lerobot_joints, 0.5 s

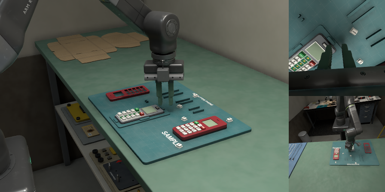R joints -24 51 81 0 48 -38, 576 155 44, 0 0 -100, 88 -47 0, 20. Torso joints 455. Base. Camera 197 -777 507, 29 87 -40, 94 -35 -6
{"j1.pos": -23.5, "j2.pos": 50.6, "j3.pos": 81.5, "j4.pos": 0.3, "j5.pos": 47.8, "j6.pos": -38.3, "grip.pos": 18, "t1.pos": 455.3, "forward.pos": 0.0, "left.pos": 0.0, "turn_left.pos": 0.0}

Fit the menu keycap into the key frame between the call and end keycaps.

{"j1.pos": -22.4, "j2.pos": 55.2, "j3.pos": 73.2, "j4.pos": -0.3, "j5.pos": 51.5, "j6.pos": -1.1, "grip.pos": 18, "t1.pos": 455.3, "forward.pos": -0.2, "left.pos": -0.2, "turn_left.pos": 0.0}
